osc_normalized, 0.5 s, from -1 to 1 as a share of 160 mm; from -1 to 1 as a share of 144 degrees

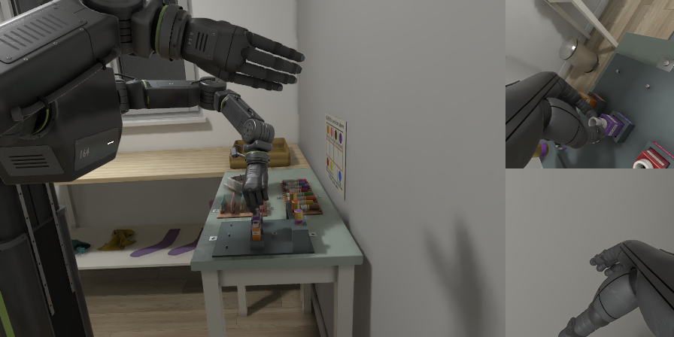R 522 -240 435, 72 66 -20, 60 -74 -29, 81, tips 13 -10 103, 18 89 104, 3 90 105, -11 90 102, -24 88 86. L 474 68 77, 13 10 -99, 27 96 13, 3, tips 13 -28 105, 13 -51 105, 5 -37 60, -8 -34 53, -18 -33 49. Base. Camera 508 -695 398, -4 96 -27, 100 3 -6

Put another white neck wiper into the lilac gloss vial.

[0.000, 0.000, 0.000, 0.000, 0.000, 0.000, -1.00, 0.000, 0.000, 0.000, 0.000, 0.000, 0.000, 0.000, 0.000, 0.000, 0.000, 0.000, 0.000, 0.000, 0.000, 0.000, -0.006, 0.001, -0.004, 0.000, 0.000, 0.000, 1.00, 0.000, 0.000, 0.000, 0.000, 0.000, 0.000, 0.000, 0.000, 0.000, 0.000, 0.000, 0.000, 0.000, 0.000, 0.000, 0.000, 0.000, 0.000]
